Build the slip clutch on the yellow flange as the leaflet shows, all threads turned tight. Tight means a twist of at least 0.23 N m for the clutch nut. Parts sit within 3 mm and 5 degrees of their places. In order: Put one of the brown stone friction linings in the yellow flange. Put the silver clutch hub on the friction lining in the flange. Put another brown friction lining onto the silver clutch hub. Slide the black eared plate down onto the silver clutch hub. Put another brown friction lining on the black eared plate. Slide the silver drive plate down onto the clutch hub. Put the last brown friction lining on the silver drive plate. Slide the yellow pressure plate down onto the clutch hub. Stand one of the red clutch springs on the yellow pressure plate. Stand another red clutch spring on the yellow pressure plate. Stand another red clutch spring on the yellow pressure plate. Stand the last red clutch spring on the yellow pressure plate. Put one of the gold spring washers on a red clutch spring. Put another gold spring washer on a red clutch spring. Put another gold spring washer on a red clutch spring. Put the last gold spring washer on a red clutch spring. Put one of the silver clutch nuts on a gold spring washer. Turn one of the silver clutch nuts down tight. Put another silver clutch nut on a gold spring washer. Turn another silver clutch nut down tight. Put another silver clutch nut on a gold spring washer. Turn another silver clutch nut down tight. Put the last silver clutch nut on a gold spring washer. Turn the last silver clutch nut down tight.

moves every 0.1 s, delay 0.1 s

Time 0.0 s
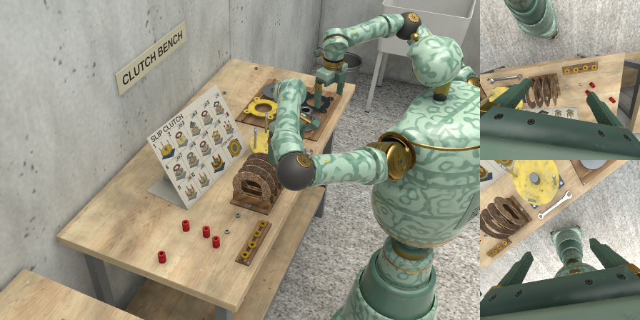C538 R575731623500600500573500569110e641677655 L534734554500600501427501432110e532691482

hold
B500498503
B501491512
R501500500 L501499500 B502483524
B504474536
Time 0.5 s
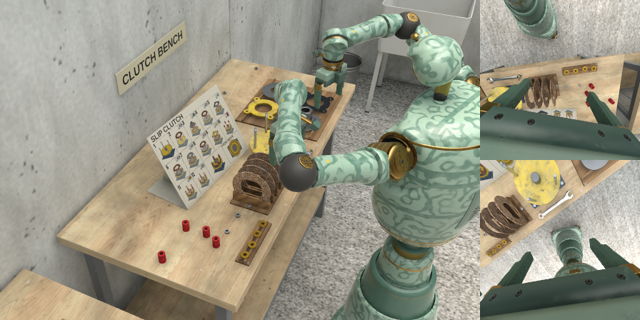C538 R574731622500600500570500571110e639677657 L536734553500600501429501429110e537691481

B505466547
R501499501 B506459557
B507454565
B508450571
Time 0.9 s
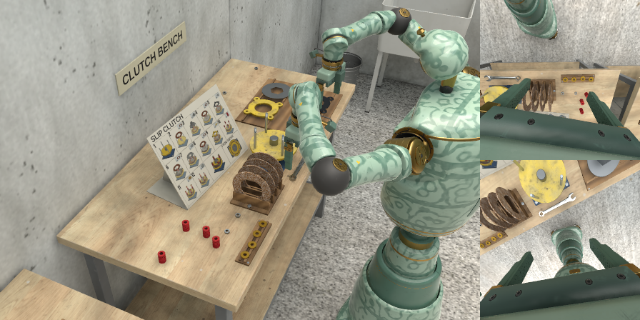C538 R575731623500600500558500582110e633677667 L548734548500600501442501419110e560691477

B509446576
B510443579
B510444578
B510444579
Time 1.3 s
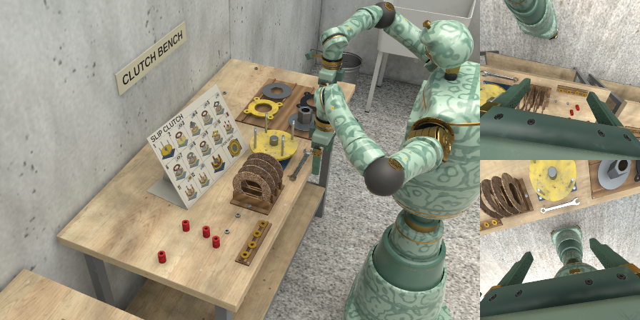C538 R574731624500600500538500593110e620677680 L565734545500600501462501408110e593691479

B509446576
B508450571
B507456562
B506461555
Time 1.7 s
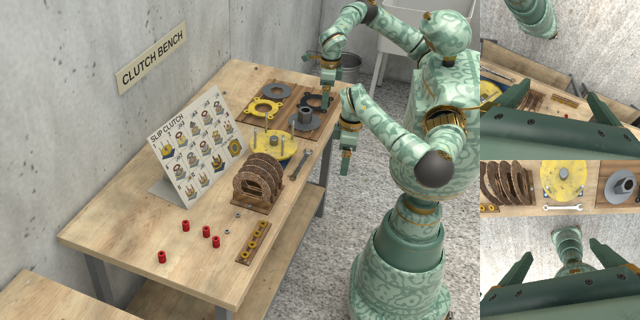C538 R573731625500600500518500598110e607677689 L581734545499600501482501402110e622691486

B504467545
B503476534
B502485521
B501493510
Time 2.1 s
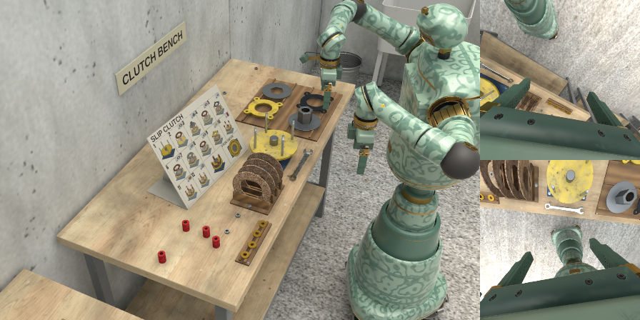C538 R573731625500600500507500600110e599677692 L589734547499600501492501400110e636691492

hold
hold
hold
hold
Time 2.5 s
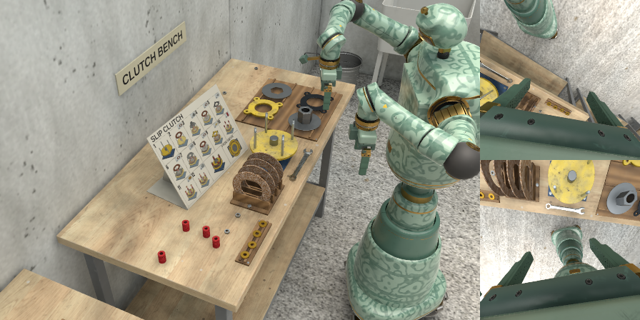C538 R572731624500600500507500600110e599677692 L589734546499600501493501400110e636691492

R500502505500502500468 L500500502500503500460
R500504509500504500500 L498501503500507500460
R499508518500508500500 L496503505500512500460e491504502
R499512526500513500500 L495505508500518500460
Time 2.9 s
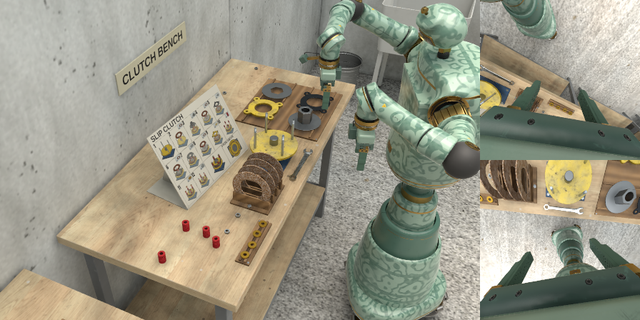C538 R572733628500600500513500599110e599678696 L588735548500600501483501401070e634692493

R499517536500518500500 L493507511500525500460
R498520543500521500500 L491508513500531500500
R498522548500522500500 L490509515500537500500
R498523548500523500500 L489510516500540500500
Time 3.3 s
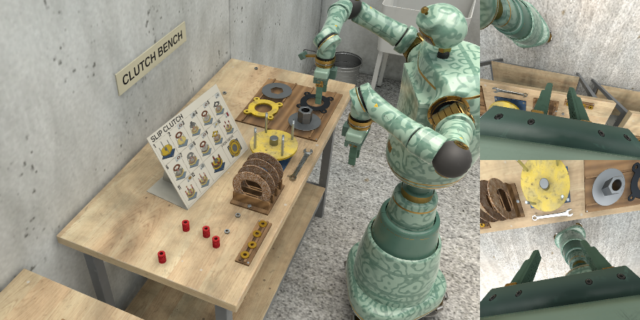C538 R571741646500600499541501591078e601683712 L584738553500600501442501418030e628692495

R498523548500523500500 L488511516500540500500
R498523549501524500500 L488511516500541500500
R498522549501524499500 L489510516500541500500
R498523549500524499500 L488510516500541501500
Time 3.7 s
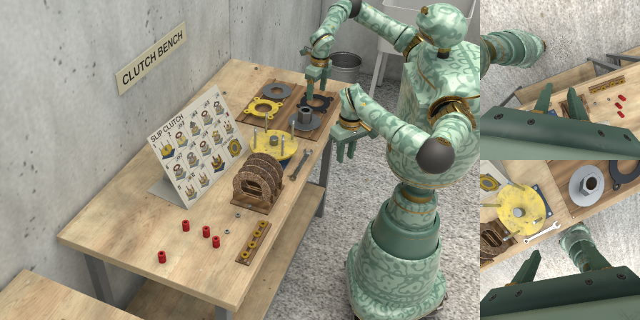C538 R570751666500600500570500572078e608689728 L579743560501600500406501465030e619693500

R498523549500523500500 L488511516499541501500
R498523549501523500500 L487511517498541502500
R498523548501523500500 L486511517497540506500e483505512
R498523548500524500500 L485511517495539509500
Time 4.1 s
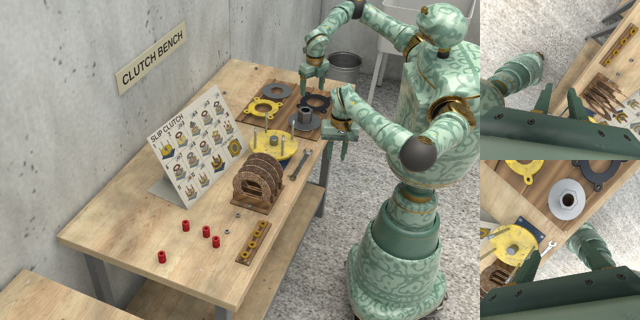C538 R569761687500600500590500543078e617697741 L573748567496600498403496524030e611696505

R499522545500523500500 L484511517493537513500
R499523542501523500500 L482511518492537516500
R499522532501522500500 L482511518492537517500
R499521521501520500500 L482511519492536517500
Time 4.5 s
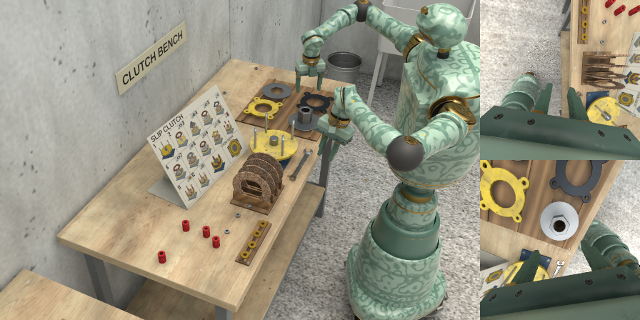C538 R569771704501600499599500511078e624703749 L566753575473596495432485572030e605701509

R499520512501518501500 L482511520492536518500
R500520507500518501500 L482510520492536518500
R501521503500518500500 L483510521492536518500
R500521500500518500500 L484510522492536518500
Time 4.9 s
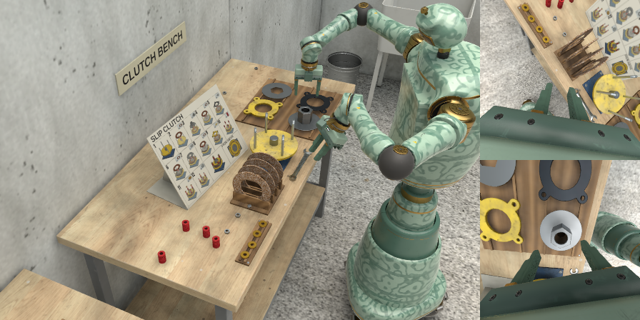C538 R568780708500600500599500484078e625708750 L558758584449586505482484597030e602710510

R500519499500517500500 L484510522493535517500
R500518499500516500500 L483513521493533516500
R500514500500512501500 L478519520494527514500
R500509500500507501500 L474526520496520510500
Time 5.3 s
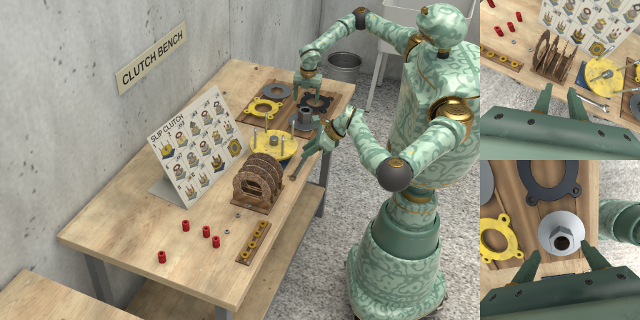C538 R568788708500600500592500462078e624712749 L550764593437574523530496595030e603720510

R501504500500504500500 L472529517498512506500
L474528514499506503500
L481521509
L489513504
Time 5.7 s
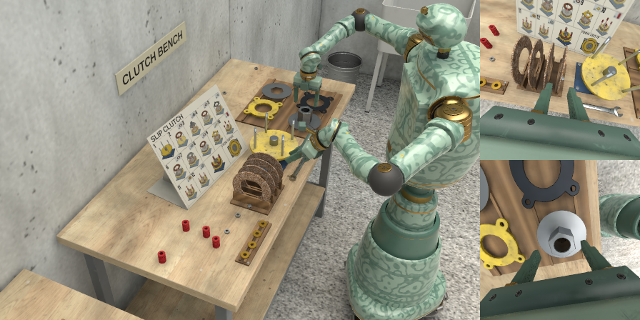C538 R568789708500600500591500458078e624713749 L539775599436571529542500591030e599727516

L495506501
hold
hold
hold
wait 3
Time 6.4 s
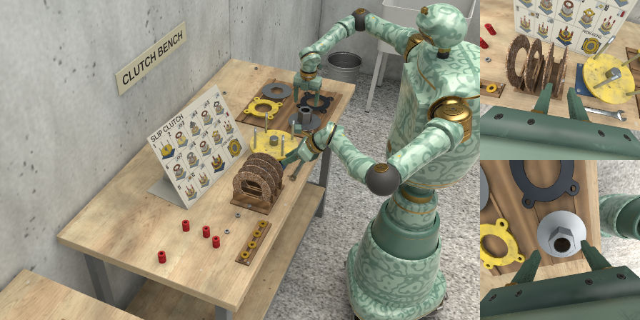C538 R568789708500600500591500458078e624713749 L538776600436571529541500591030e599728516

L501499499
hold
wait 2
R500505499 L498501502
R501511497 L495504504501500501500
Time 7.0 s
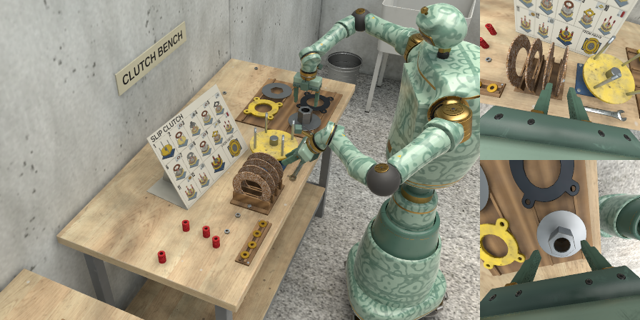C538 R568789708500600500591500458078e624713749 L538776599436571529541500591030e598728517

R501516496 L491507506
R501518497 L488510507
R501518498 L487511507
R501516499 L489510505
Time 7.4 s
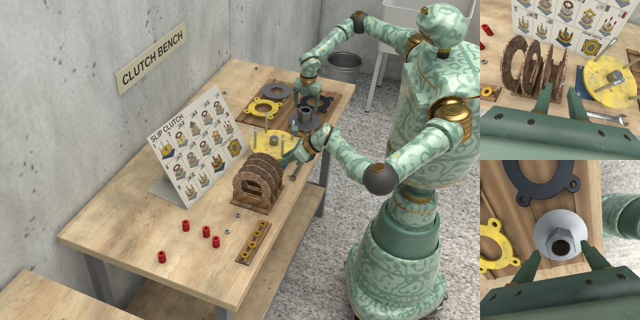C538 R569796706500600500591500458078e622717748 L533780602435570530541499591030e596731520

R501514500 L492508504
R501511500 L494506502501500500500
R501506500 L497503502
hold
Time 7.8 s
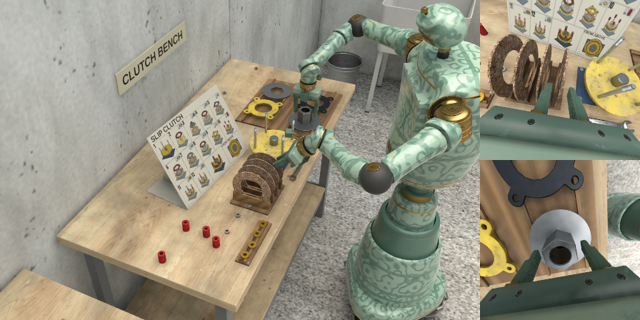C538 R569802706500600500591500458078e622719748 L530783604435570530541499591030e595732522

R500500500
L501499499500500500470
hold
hold
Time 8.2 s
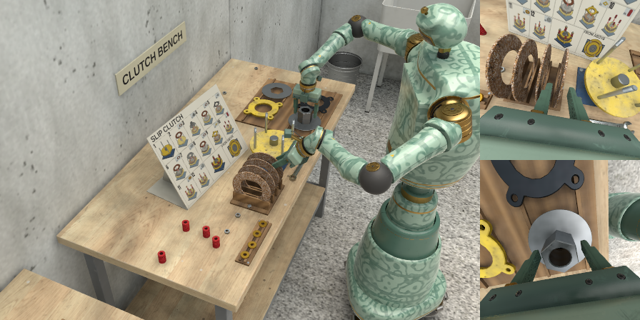C538 R569802706500600500591500458078e622719748 L530783604435570530541499591009e595732522

hold
R501499500500499500460
R501499500500499500460
R500499500500500500460
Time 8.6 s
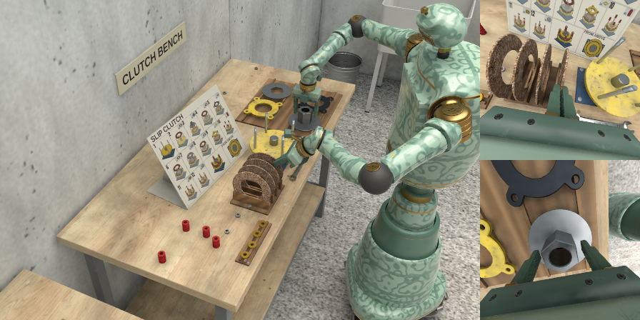C538 R569802706500600500591500459060e622719748 L530783604436570530541499591003e595732522

R500499500500500500490
R500499500500500500490
R500499500500500500490
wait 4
R500493500 L501494500499500501500
R500485500 L501486500
R499470499500498500500 L501473500498501502500
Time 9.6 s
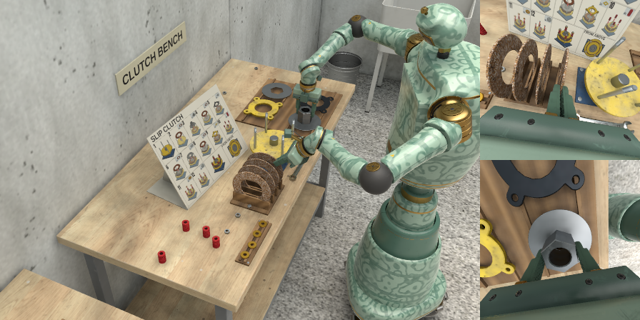C538 R569802707501600500591499459056e622718748 L530782604435570530541500591003e595731522

R498458496500495501500 L502463500497502504500
R495453494500489501500 L503461502495503506500
R492458493500484500500 L503466503493504508500e496481502
R490468492500482500500 L504478507491505510500
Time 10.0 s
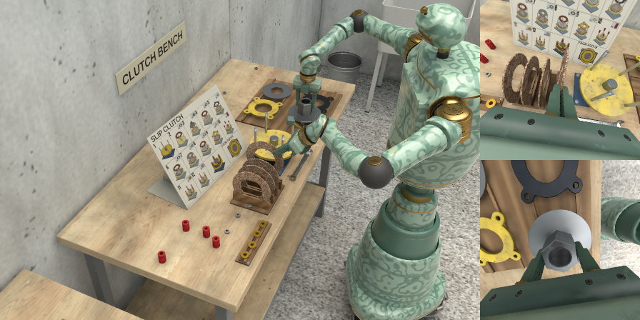C538 R567787705500600500595500470056e622711748 L531768605432568528544507589004e594723522

R489475492500482501500 L505487509489506512500
R491478493500482501500 L506492510489506513500
R491476493500481501500 L506492509489507513500
R491477492500481500500 L506493509489507512500
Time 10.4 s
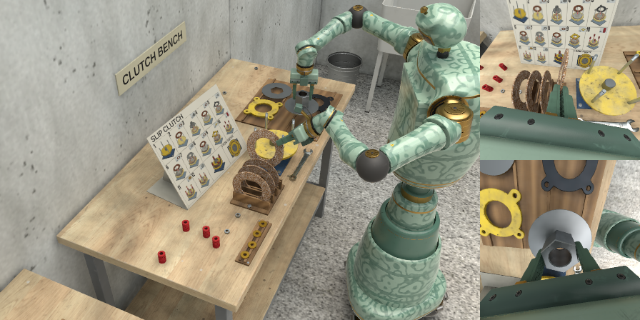C538 R563778703500600500600500497056e619706745 L532762609423559524548529583003e592722525

R491477492500482500500 L505493508489506512500
R491477493500482500500 L505493509489506512500
R491478493500482500500 L505493509488507513500
R491477492500482501500 L506493508488507513500
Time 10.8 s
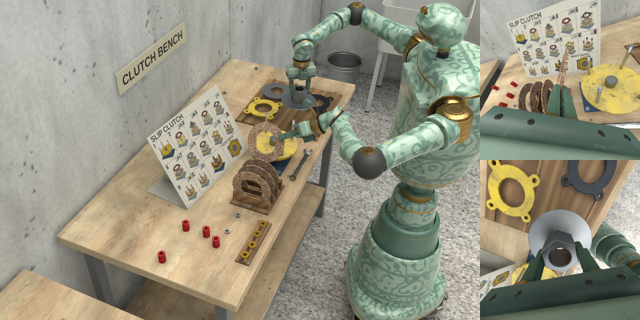C538 R558770700501600500597499525056e615702741 L534760612416549522548551571003e590723529

R491477492500482501500 L505493508489506512500
R491477492500482500500 L504494508489506512500
R492480494500484500500 L505494509489507513500
R494483495500487501500 L506496510489507513500
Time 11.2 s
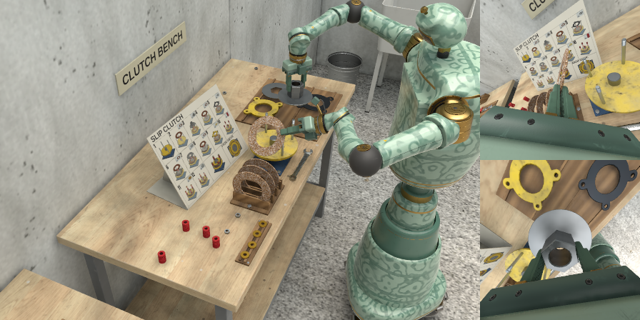C538 R554763697501600500587499550056e613697738 L535758616410537523543571556003e588723532

R497487497500492501500 L506498512489506512500
R500491498500496500500 L507501516488506512500
L508504518488506512500
L509507520489507512500
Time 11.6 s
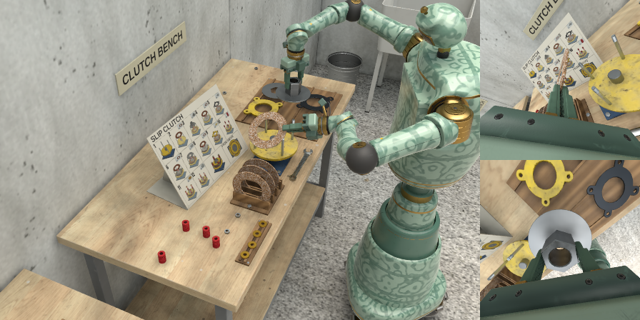C538 R552760696501600500581500559056e612696737 L537758622407524527533586539003e586725539

L510508523489507513500
L510508524489507513500
L510508525489507513500e494504526
Re500497499 L510508524488506512500
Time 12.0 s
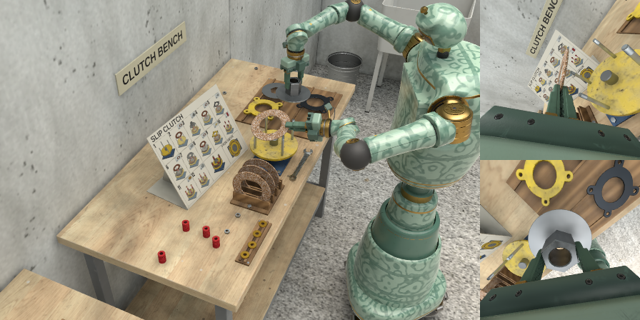C538 R552760696501600500581500559056e612696737 L541761632406512533519596521003e584728548

L509509523488506512500
L508510521490506511500
L507511517492505509500
L505512510495503506500
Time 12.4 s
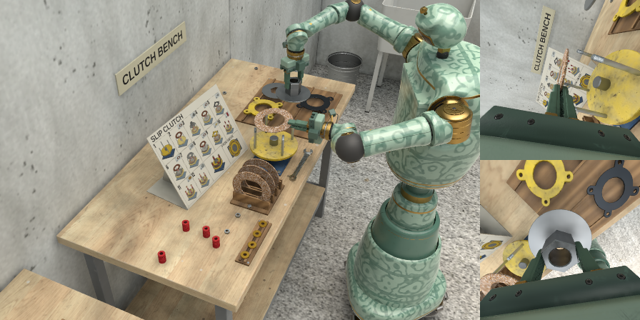C538 R552760696500600500581500559056e612696736 L544766642408502540504600504003e583731558

L503511504
L502507500
L502502499500500500500
hold
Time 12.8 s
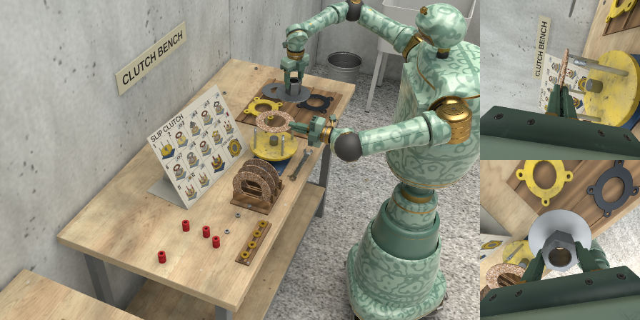C538 R552760696501600500581500559056e612696736 L544770644409500541500600501003e583733560

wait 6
R502494499
R503494498 L502498499
hold
hold
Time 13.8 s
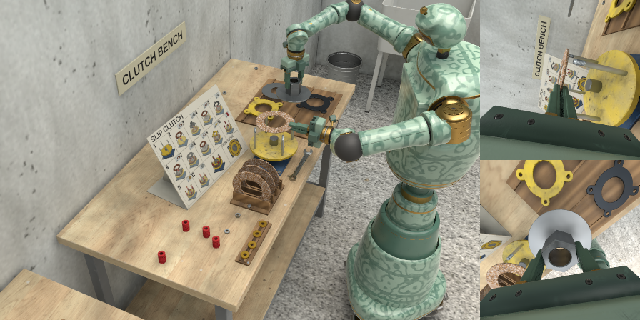C538 R553760695501600500581500559056e612696737 L545770644409500541500600501003e583733560

hold
L501502499
L501506498500500501500
L502508499
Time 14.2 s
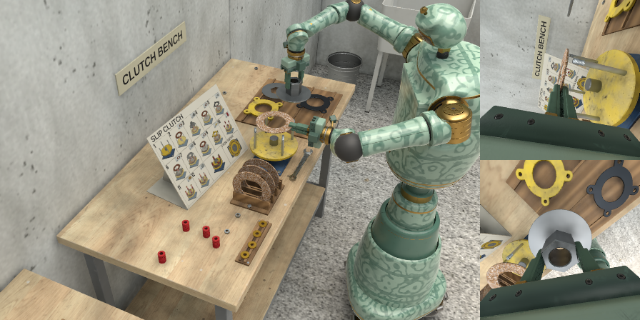C538 R553760695501600500581500559056e612696737 L544771643409500541500600501003e584734560

L502510499
L501516499
L501522500
L502527500
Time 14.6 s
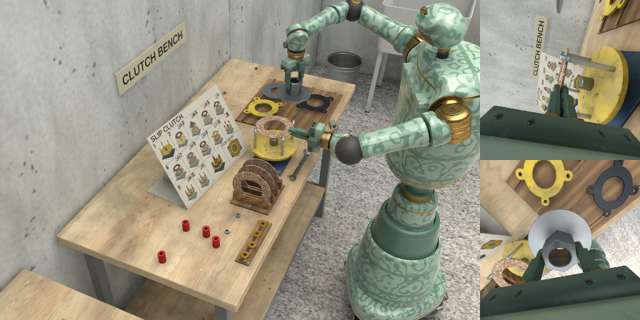C538 R553760695501600500581500558056e612696737 L544778643409499541500600501003e585738562

L502529499
L501525499499500497500
L501519499498500495500
L501513499497500495500
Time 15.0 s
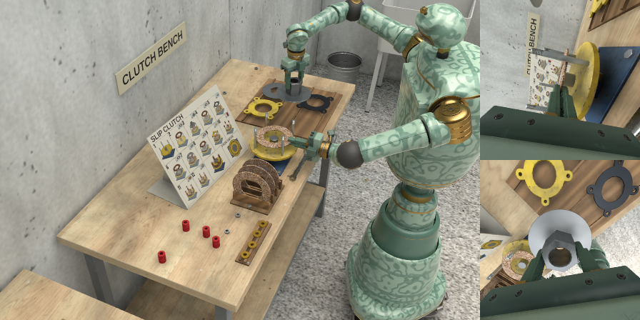C538 R553760695501600500581500559056e612696737 L544789643409503541504600500003e587744564

L501509499498500495510
L501503499499500497506
hold
hold
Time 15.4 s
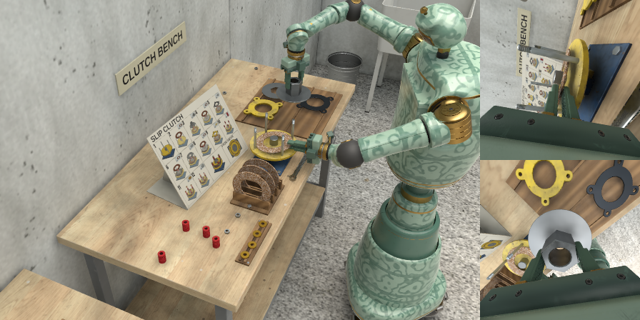C538 R553760695501600500581500559056e612696737 L544792643409509541508600497009e587743564

R501495499 L502499499e499498503
R499494495 L506499498
R497494488 L511499497
R493495477 L513499495
R488495468 L512499494
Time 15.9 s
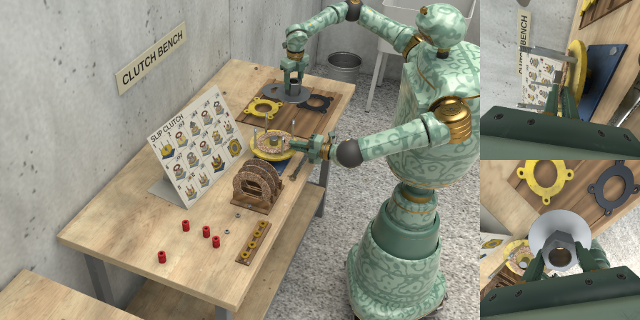C538 R552760692501600500581499558056e609696733 L547792643409509541508600497009e587743563

R483495460 L506500497
R481495456 L499501500
R480496453 L496501502
R480495452 L497499501
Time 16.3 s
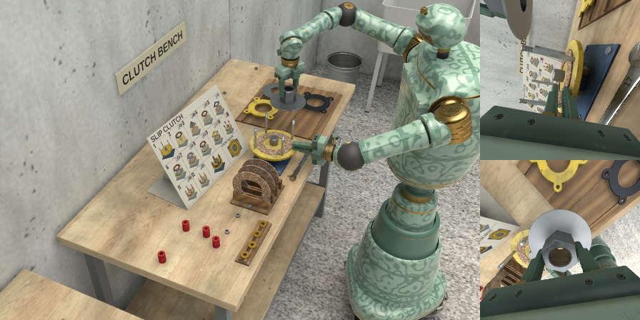C538 R544760675501600500581499558056e599697718 L548793642409509541508600497009e587744563

R481495453 L502497499
R481495455 L507496497
R484495461 L513494495
R487496468 L516493493
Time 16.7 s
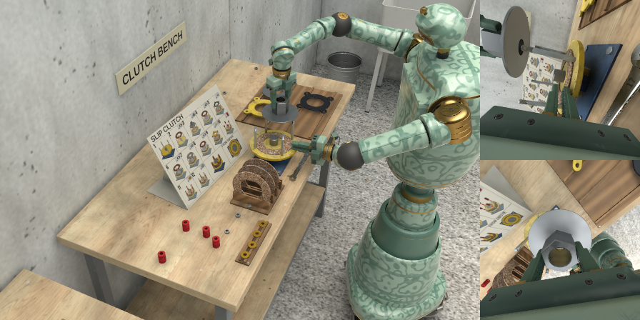C538 R535760656501600500581499559056e592699698 L549792641409509541508600497009e587744562

R492497480 L514493494
R497500491 L510495496
R500499498 L506497499
hold
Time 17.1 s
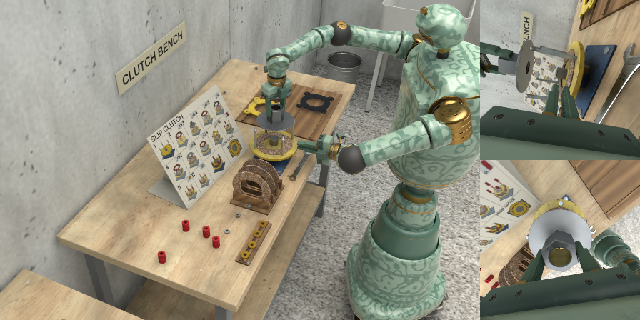C538 R532762648501600500581499559056e591701691 L554790639409509541508600497009e587745559

hold
R501494500
hold
hold
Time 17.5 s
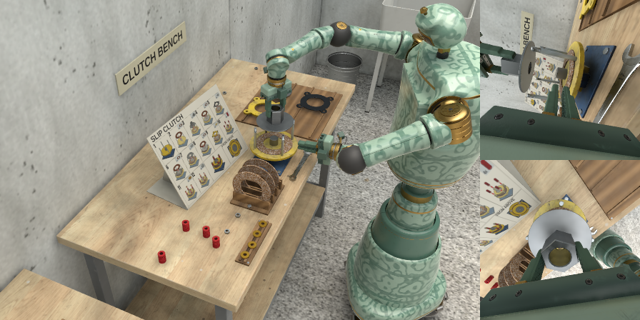C538 R532762649501600500581500558056e591701690 L554790639409508541508600497009e587745559

hold
hold
R502500500 L503496494
R502506501 L505492486
R502517501 L507486475
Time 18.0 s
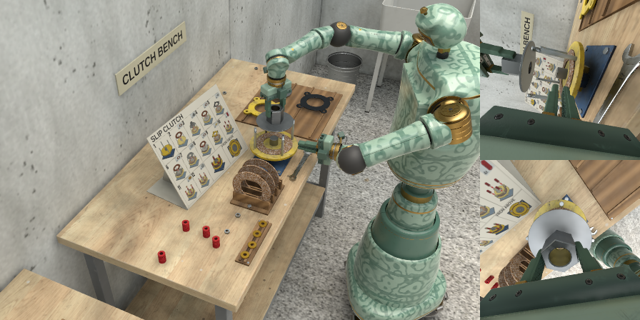C538 R532763649500600500581500559056e591702691 L554789637409509541508600497009e587744556

R501526500 L507481466501500499521
R501529500 L505479462504498496500e502482463
R502525500 L501481463508495493500e504483464
R502516500 L497487471511493491500e506489471
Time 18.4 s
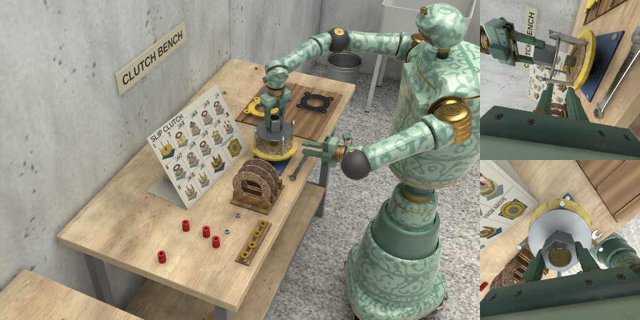C538 R531776649501600500581500558056e590710691 L556782624409511540513599501030e588737541

R502510500 L494492479512492489500
R501505500 L492495484512492488500
R502506500 L491497486512492488500
R501507500 L491497487512493488500
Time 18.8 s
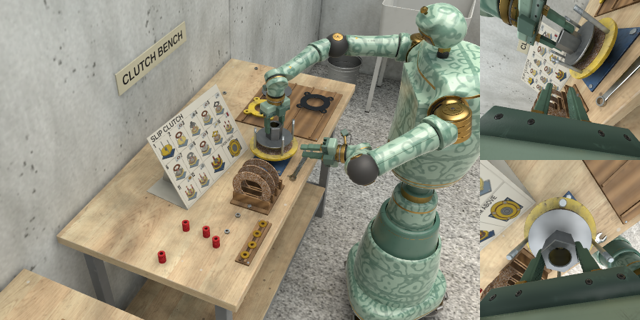C538 R532782649501600500581500558056e590713690 L553779615408520532528594520030e590734533

R502507500 L491497488512493488500
R502505500 L491497488512492489500
R501506500500500501514 L491497488512492489500
L492498488512492488500
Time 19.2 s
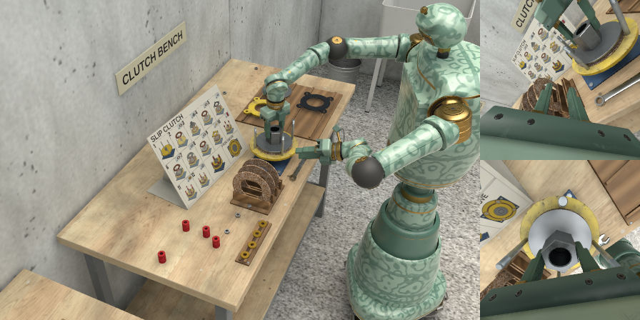C538 R532787649500600500581500558056e590716690 L549778610409531527540583540030e592732528

L492497488512493488500
R502500500 L491498488512493488500
R501500500 L491498488512492488500
R501495500 L491498488512492488500
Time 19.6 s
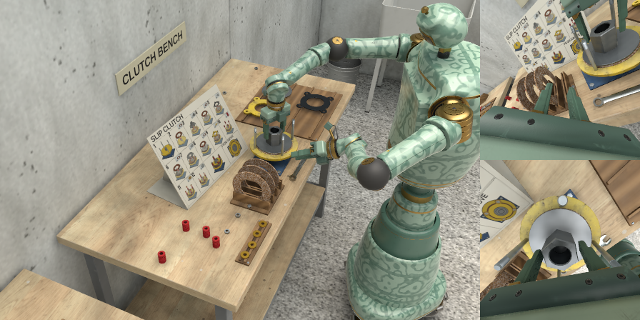C538 R532787649499600500581501559070e590716690 L545777604413543524548566558030e594729523

R501487500 L491497489513493488500
R501474500 L492497489513493488500
R501465500 L492498488512493488500
R502459501 L491498488511492488500
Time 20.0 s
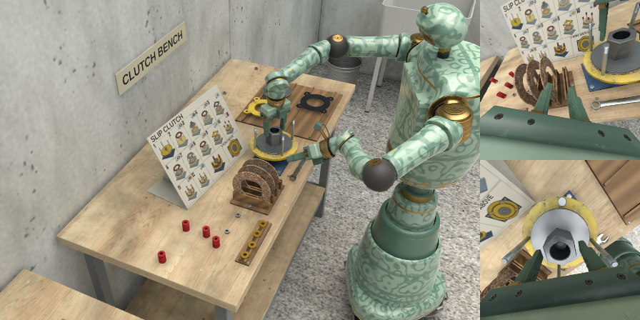C538 R532780649499600500581501559070e590710691 L541777600419553524551544574030e597725518

R503461505 L491498489512492487500
R507473514 L492497490512493487500
R511486524 L492497490512493488500
R516495536500500499500 L492497490512493489500
